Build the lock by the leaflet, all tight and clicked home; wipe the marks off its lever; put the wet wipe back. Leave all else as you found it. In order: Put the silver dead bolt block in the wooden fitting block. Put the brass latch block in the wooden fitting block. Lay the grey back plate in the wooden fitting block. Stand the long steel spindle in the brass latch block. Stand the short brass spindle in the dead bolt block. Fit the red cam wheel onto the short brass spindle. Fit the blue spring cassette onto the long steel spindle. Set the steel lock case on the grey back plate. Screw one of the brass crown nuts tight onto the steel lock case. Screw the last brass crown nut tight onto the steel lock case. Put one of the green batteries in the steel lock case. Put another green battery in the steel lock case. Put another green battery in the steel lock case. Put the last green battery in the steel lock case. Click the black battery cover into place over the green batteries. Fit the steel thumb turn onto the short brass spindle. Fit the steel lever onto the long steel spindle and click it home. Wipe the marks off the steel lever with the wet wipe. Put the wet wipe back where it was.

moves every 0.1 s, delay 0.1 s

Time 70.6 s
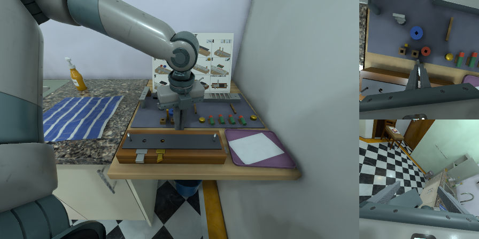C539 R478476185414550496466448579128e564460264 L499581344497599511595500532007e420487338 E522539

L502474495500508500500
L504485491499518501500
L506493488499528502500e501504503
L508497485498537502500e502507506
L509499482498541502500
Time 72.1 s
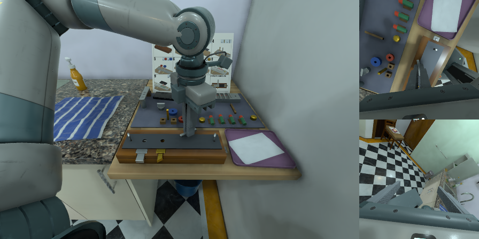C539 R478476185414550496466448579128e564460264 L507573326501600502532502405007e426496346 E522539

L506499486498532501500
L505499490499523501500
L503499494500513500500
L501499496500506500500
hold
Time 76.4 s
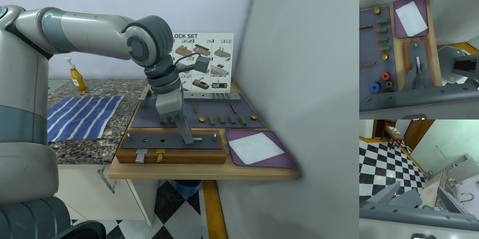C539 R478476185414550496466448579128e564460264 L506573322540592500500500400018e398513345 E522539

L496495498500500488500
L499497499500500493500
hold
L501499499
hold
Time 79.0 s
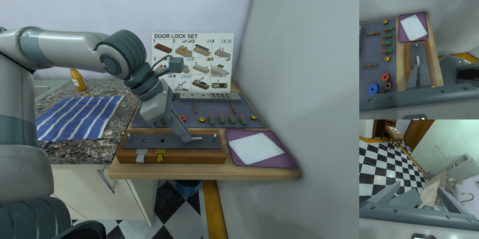C539 R478476185414551496466448579128e564460264 L506572323549587500500500400007e392517343 E522539

L490476498501500524500
L486484498501500533500e559449504
L483492498501500540500e573448504
L481496498500500544500e581453503
L480497499500500545500e585461502
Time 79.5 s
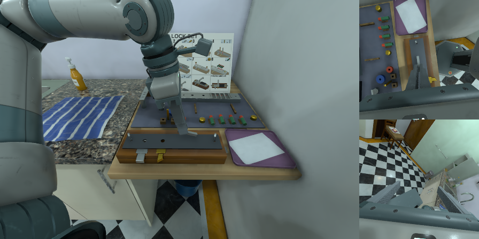C539 R478476185414550496466448579128e564460264 L500565322512599501500501400007e415498344 E522539

L479497499501500545500e586470500
L480495499501501545500e586476496
L481494498501501545500e586472485
L482492498501501545500e586467472
L483491499501500543500e585467463
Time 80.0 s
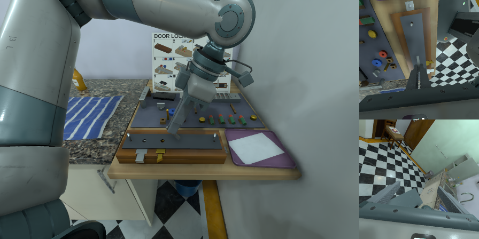C539 R478476185414551496466448579128e564460264 L492564322449586501499500400007e450485340 E522539

L485492499501500538500e575481470
L488495499501500531500e563492477
L492502499501500521500e546499485
L495507500501500512500e531500489
L497507499e516501494
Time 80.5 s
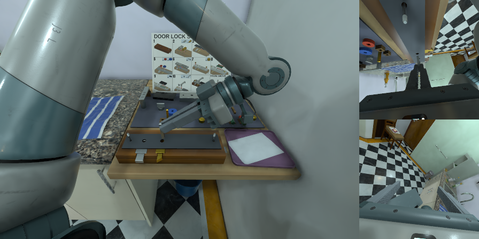C539 R478476185414550496466448579128e563460264 L486563322414551501499501400007e475480331 E522539

Le506501498
hold
hold
hold
hold
hold
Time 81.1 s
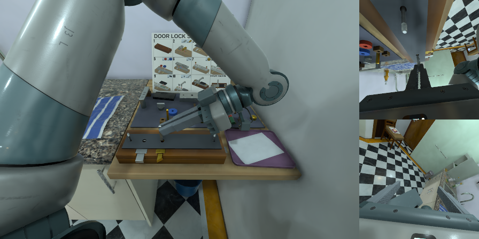C539 R478476185414550496466448579128e564460264 L486564322414550502499501400007e476480330 E522539

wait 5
L500500500
L500502500499501500500
L499504500
L499506499
L499506499
L500506499
L500506499
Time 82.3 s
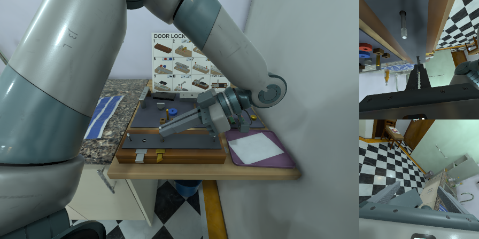C539 R478476185414550496466448579128e564460264 L486566322414550502498500400007e477482331 E522539

L500507499
L499507499
L499507499
L499507499
L500507499
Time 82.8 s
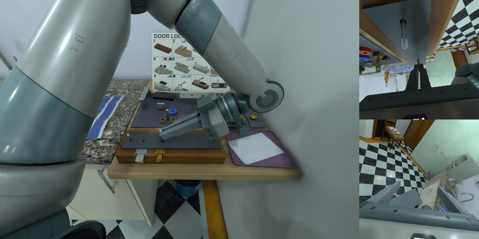C539 R478476185414550496466448579128e564460264 L486569322414550502498500400007e478484332 E522539

L500505499
L500504500
L499499499500500500500
L499500500500500499500
hold
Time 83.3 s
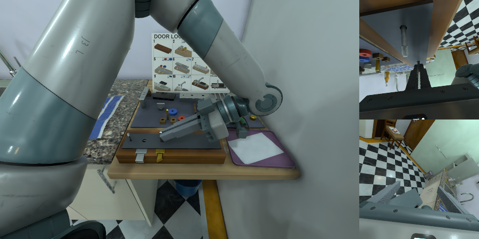C539 R478476185414550496466448579128e564460264 L486570323413549502498500400007e479484333 E522539

hold
hold
hold
L500500499500500499510
L500500499500500499509
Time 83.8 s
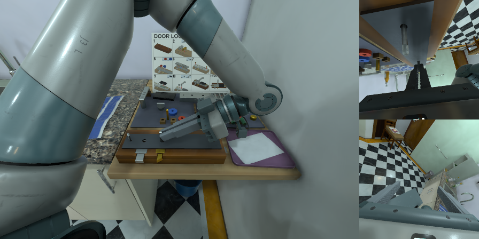C539 R478476185414550496466448579128e564460264 L486570322413550502498500400016e479484333 E522539

L500499499
L499495499
L499490499
L499481499
L499473500500499499500
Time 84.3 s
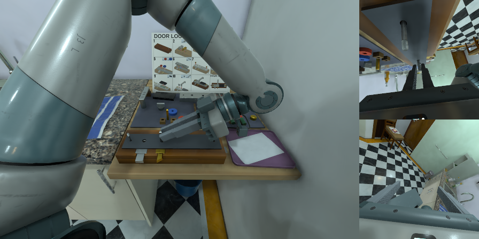C539 R478476185414550496466448579128e563460264 L486566322414550502498500400016e477483332 E522539

L499474505500499495500
L499482512500499490506
L499493524501498480500
L499502536501497470500e429496513
L499506546502496462500e410502515
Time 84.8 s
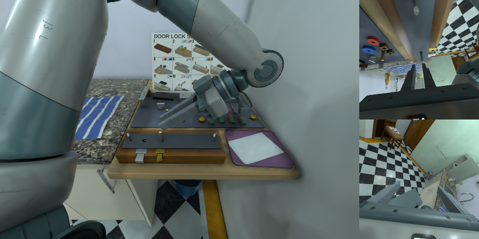C539 R478476185414550496466448579128e563460264 L486562331429570500501501400022e461478333 E522539

L499507551502496458500e400511515
L500506553502496456500e396522513
L502504553502496456500e398531510
L503504549502496460500e409536507
L503506543502496465500e424538504
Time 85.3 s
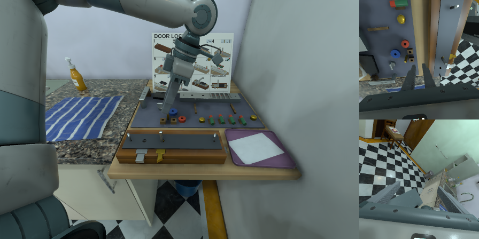C539 R478476185414550496466448579128e564460264 L487564353482598498508500400022e420487338 E522539

L503509530502497475500
L502512518502498484500
L502510507
hold
hold
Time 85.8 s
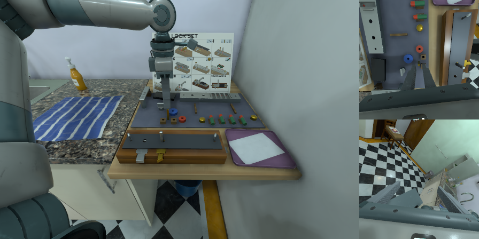C539 R478476185414550496466448579128e564460264 L488568360501600500510500400022e405496339 E522539

L500500499
hold
hold
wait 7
L501499498500502500500
L501501498500504500500
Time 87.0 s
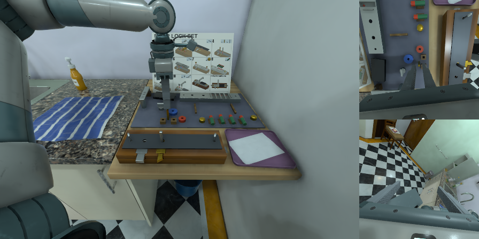C539 R478476185414550496466448579128e564460264 L487568360501600500510500400022e405496339 E522539

L501507498500505500500
L501513499500505500500
L500519499
L500521499
L500516499
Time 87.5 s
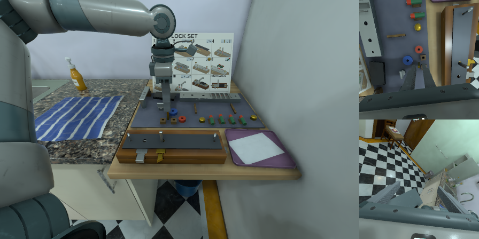C539 R478476185414550496466448579128e564460264 L488573360501600500504499400022e405499341 E522539

L501510498
hold
L501500498501500500478
hold
hold
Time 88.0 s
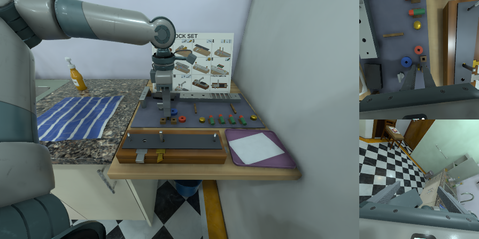C539 R478476185414550496466448579128e564460264 L488577359501600500504500400007e405500342 E522539

hold
hold
L500495499
L500489499e502494497
L499478496e501490494
L498469491e499486490
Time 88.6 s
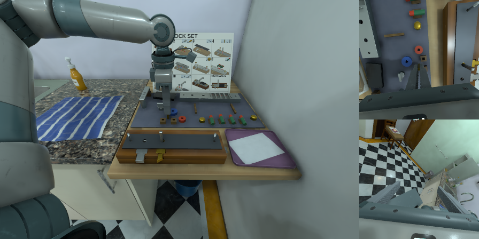C539 R478476185414550496466448579128e564460264 L487574359501600500504500400007e405499340 E522539

L492469478500501501500e491487487
L486475463e483489484
L479485447499502500500e475493481
L475493436499502500500e470496478
L473498432499502500500e470498477
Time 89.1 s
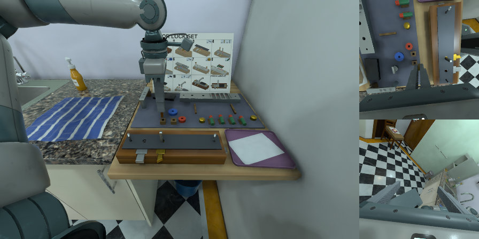C539 R478476185414550496466448579128e564460264 L481565344501600501502501400007e397495333 E522539

L473499433499502501500e472498478
L478499444499502501500e478499483
L484500458e484499488
L491501474
L496501487
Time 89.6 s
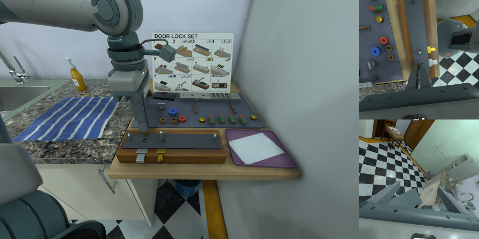C539 R478476185414550496466448579128e564460264 L472565323500600500500500400007e388494326 E522539

L499501494
L500501498
hold
hold
hold
hold
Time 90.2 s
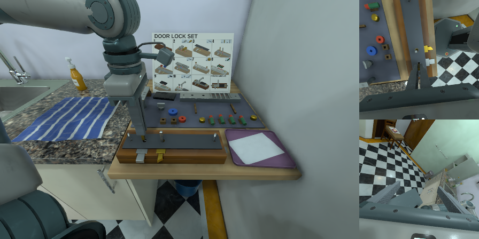C539 R478476185414550496466448579128e564460264 L472566322500600500500500400007e388494326 E522539

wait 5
L500501498
L500502498
L500504498
L500505499
L501506499
L501507499
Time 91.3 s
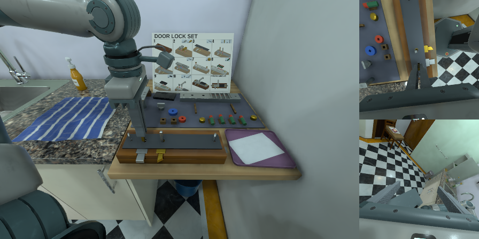C539 R478476185414550496466448579128e564460264 L472568322500600500500500400007e388495327 E522539

L501507499501501500500
L501506499
L500506499
L500506498
L500507498
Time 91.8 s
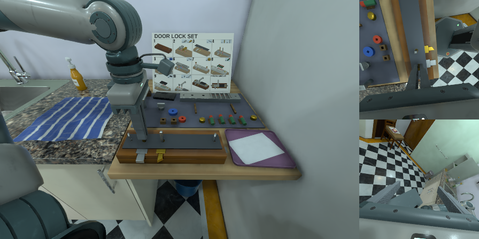C539 R478476185414550496466448579128e564460264 L472571322500600500499500400007e388496328 E522539

L501506499
L501504499
hold
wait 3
L500500498
L501499498
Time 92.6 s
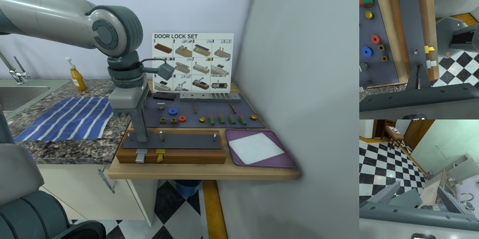C539 R478476185414550496466448579128e564460264 L472573322500600500499500400007e388497329 E522539

L501499498500500500510
L501499498500500500509
hold
hold
L500498499
L500494499
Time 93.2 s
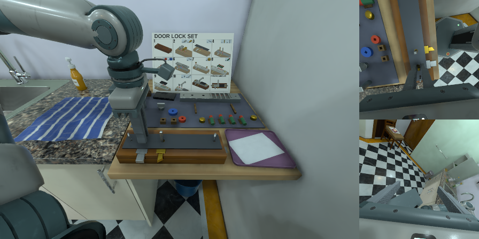C539 R478476185414550496466448579128e564460264 L472572322500600500499500400016e388496328 E522539

L501489499
L502480500500499500500e499492493
L504474503500498500500e502489493
L512477513500494500500e510488498
L522485525500490500529e521488506
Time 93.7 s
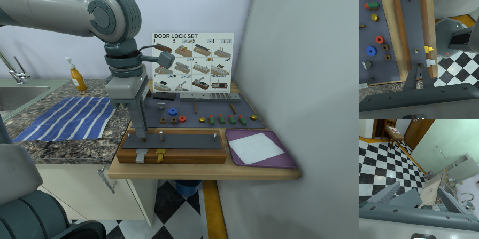C539 R478476185414551496466448579128e564460264 L474565325501600500503500400018e389493327 E522539

L534493539500484500500e534487514
L542498549500479500500e543487519
L547505555500476500500e550490522
L549513557501476500500e552495524
L546523554501477500500e552501525
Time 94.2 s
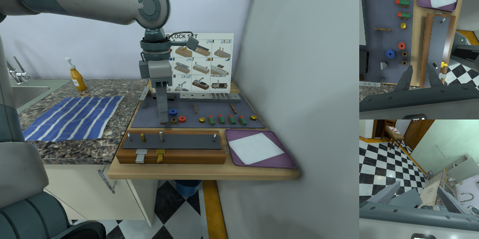C539 R478476185414550496466448579128e564460264 L490565343500600499529499404045e406489334 E522539

L541531549501480500500e547506525
L530532536501485499500
L519529523502490499500
L510519510
L504510503
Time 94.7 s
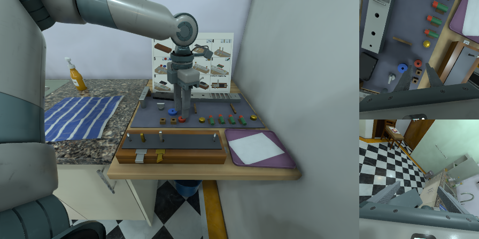C539 R478476185414550496466448579128e564460264 L502577358500600500548500413045e420491341 E522539

hold
hold
L500499499500500500500
L500499499
hold
hold
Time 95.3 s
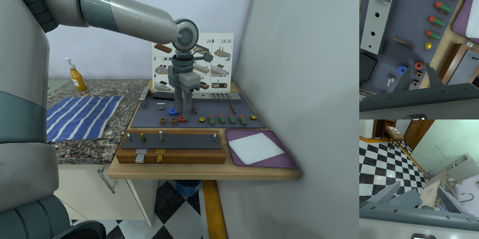C539 R478476185414550496466448579128e564460264 L502578358500600500549500413045e421492342 E522539

L500502499
L500506499
L499512499
L500517499
L500515499
L500510499
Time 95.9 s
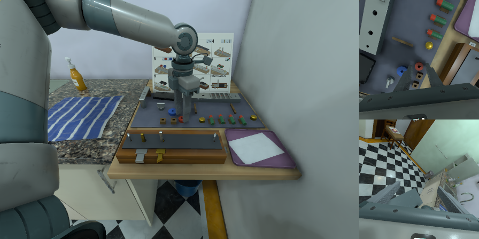C539 R478476185414550496466448579128e564460264 L502583358500600500549500413045e421494344 E522539

hold
L500501499500500500473
hold
hold
hold
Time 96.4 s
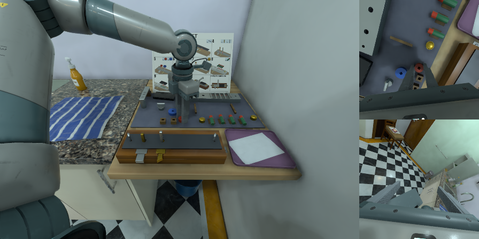C539 R478476185414550496466448579128e564460264 L502584358500600500549500413029e421495344 E522539

L500499499
L500496499
L500490498e501495497
L499476497e499489492
L496463493500499500500e494484487
L487453482500497500500e484480480
L477451470500495500500e473479474
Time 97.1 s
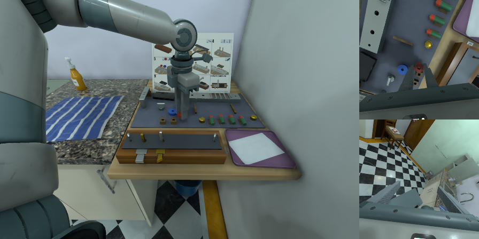C539 R478476184414550496466448579128e564460264 L499572355501600500551500414029e418490340 E522539

L465460456500493501500e462482470
L457473446500491501500e455490470
L453486441499490501500e449505477
L452494440499489501500
L456498445499490500500
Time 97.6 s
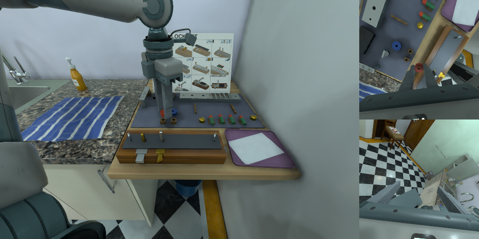C539 R478476185414550496466448579128e564460264 L483563336501600501560500420029e399487328 E522539

L462501452499492501500e461518488
L473504465499494501500e473518496
L483507477
L493507489
hold
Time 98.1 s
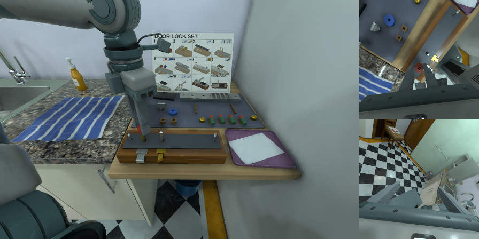C539 R478476185414550496466448579128e564460264 L472565322500600500567500425029e388493325 E522539

hold
L500500498
hold
hold
hold
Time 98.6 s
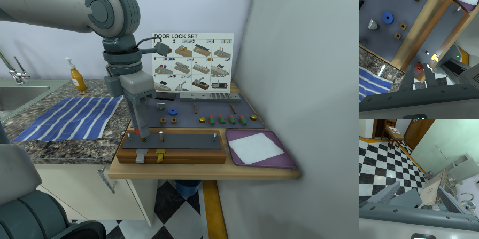C539 R478476185414550496466448579128e564460264 L472566322500600500567500425029e388493325 E522539

hold
L501499499
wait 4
L500500499
L500502499500501499500
L500504499
L501505498
L501505498
L501506498
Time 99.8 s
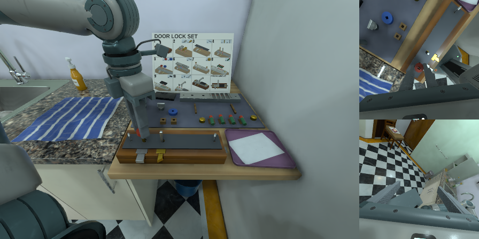C539 R478476185414551496466448579128e564460264 L472567322501600500566499425029e388494326 E522539

L501506499
L500506499
L500505499
L500505499
L501505499
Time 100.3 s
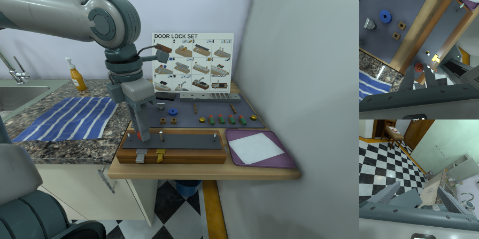C539 R478476185414551496466448579128e564460264 L472570322501600500566499425029e388495327 E522539

L501506499
L501506498
L501506498
L500506498
L500506499
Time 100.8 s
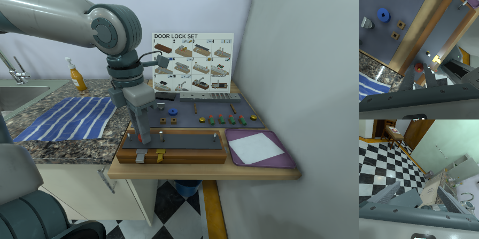C539 R478476185414550496466448579128e564460264 L472573322501600500566499425029e388496328 E522539

L500506499
L501505499
L501503499
hold
hold
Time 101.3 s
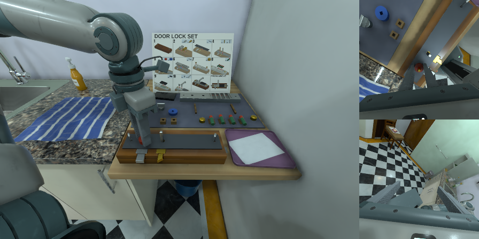C539 R478476185414551496466448579128e564460264 L472575322500600500566500425029e388497329 E522539

L501501499500501500500
hold
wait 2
L501500500
hold
L501499500500500500510
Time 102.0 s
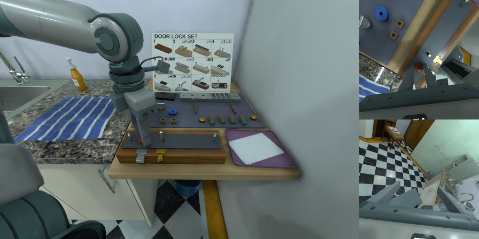C539 R478476185414550496466448579128e564460264 L472575322500600500566500424029e388497329 E522539

hold
hold
hold
hold
L500495499
L500489499e499494494
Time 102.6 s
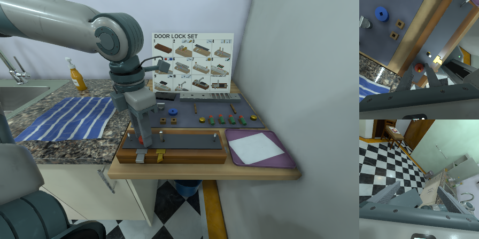C539 R478476185414550496466448579128e564460264 L472575323500600500566500424039e388497329 E522539

L501478499
L502470501
L505471509500501500500
L509478520500503500515
L516488537500506500500
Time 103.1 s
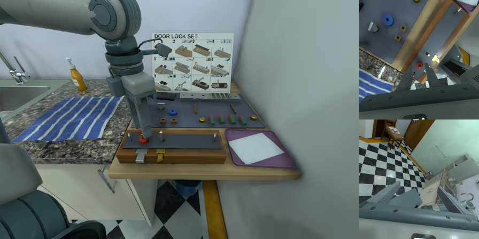C539 R478476185414550496466448579128e564460264 L473565326501600500565500424044e389494327 E522539

L522495552500508501500e523502520
L527498563501510500500e530503524
L529500568501510500500e533504525
L529505570501510500500e535508527
L528511569501510500500e536511528
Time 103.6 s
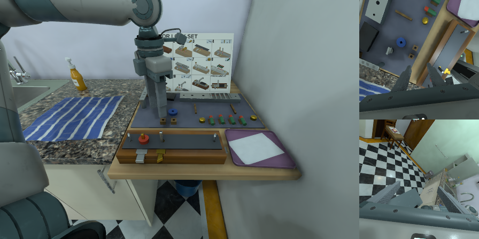C539 R478476185414551496466448579128e564460264 L485564353500600499553499415054e400495336 E522539

L525521561501509500500e534515527
L521530551502508500500e528518525
L515533534502506500500e519518519
L509530519e511515513
L504520507
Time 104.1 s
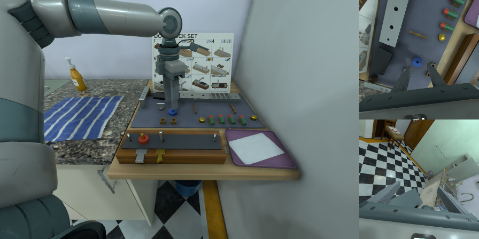C539 R478476185414550496466448579128e564460264 L491575370500600499545499411054e411502345 E522539

L502511502
L501503499
hold
hold
hold
L500502499
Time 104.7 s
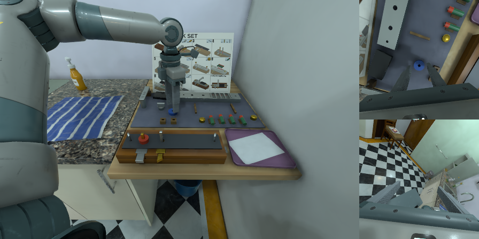C539 R478475185414550496466448579128e564460264 L492578371500600500545500411054e411503346 E522539

L500506498
L500512498
L501516498
L501514499
L501509499
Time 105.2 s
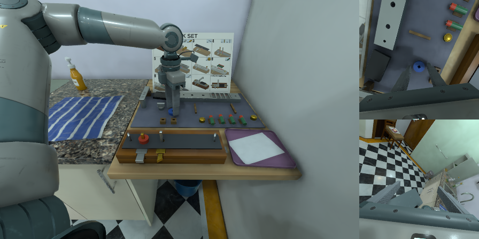C539 R478476185414551496466448579128e564460264 L492583371500600500545500411054e411505347 E522539

hold
L500501499500500500473
hold
hold
hold
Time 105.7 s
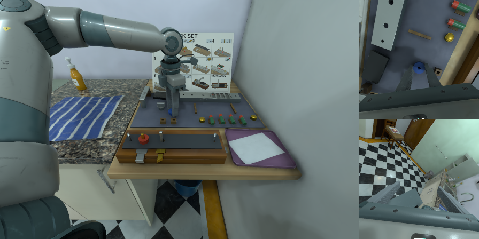C539 R478476185414550496466448579128e564460264 L492584371500600500545500411038e411506347 E522539

L501499498
L501496498
L500490496500499500500
L499476487500495500500e497486492
L497463475500490500500e494477485
L495452456500482500500e490468477
L493450440500476500500e486465471
